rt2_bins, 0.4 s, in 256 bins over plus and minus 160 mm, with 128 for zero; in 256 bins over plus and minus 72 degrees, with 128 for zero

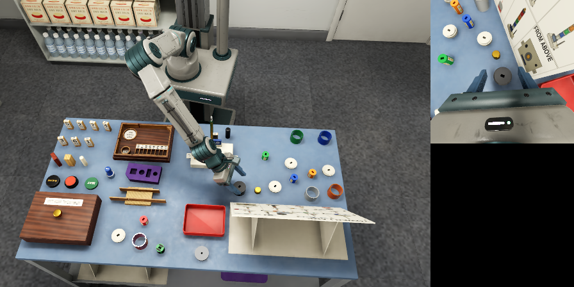R 547 360 69, 4 61 -79, 100 -6 0, 70. Base. Camera 1119 402 1234, -52 -12 -84, -23 97 0

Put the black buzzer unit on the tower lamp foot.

0 128 129 128 128 128 128 93 128 128 128
